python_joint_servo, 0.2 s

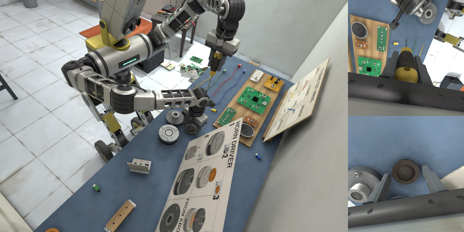R joints 103 -2 -106 65 -71 80 -24, 484 56 802, 0 0 -100, 100 -4 0, 66. L joints 147 21 -127 68 -39 102 133, 451 166 1092, 0 -1 -100, -99 -14 0, 32. Torso joints 239. Base. Camera 749 -440 1538, -39 51 -77, 71 69 10
right.servo_j([1.791, -0.038, -1.856, 1.134, -1.242, 1.405, -0.414])
right.gripper.move(0.066)
left.servo_j([2.563, 0.369, -2.212, 1.183, -0.682, 1.786, 2.317])
left.gripper.move(0.032)
torso.move(0.239)
base.move(0.000, 0.000, 0.000)

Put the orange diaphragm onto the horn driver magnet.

right.servo_j([1.856, -0.036, -1.823, 1.119, -1.198, 1.466, -0.428])
left.servo_j([2.565, 0.371, -2.212, 1.187, -0.682, 1.785, 2.319])
left.gripper.move(0.018)
